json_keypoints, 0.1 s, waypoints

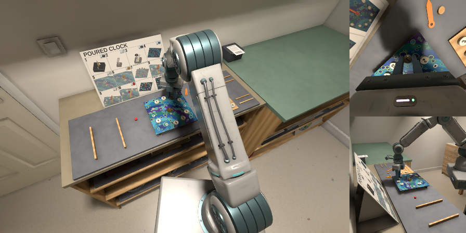R 601 216 59, 0 1 -100, -19 -98 -1, 22. Base. Camera -3 156 696, 59 4 -80, 7 -100 0
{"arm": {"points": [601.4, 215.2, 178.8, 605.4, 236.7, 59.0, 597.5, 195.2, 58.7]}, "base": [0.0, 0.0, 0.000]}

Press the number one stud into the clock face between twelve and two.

{"arm": {"points": [601.2, 215.0, 179.5, 606.5, 241.0, 59.6, 596.8, 189.7, 59.4]}}
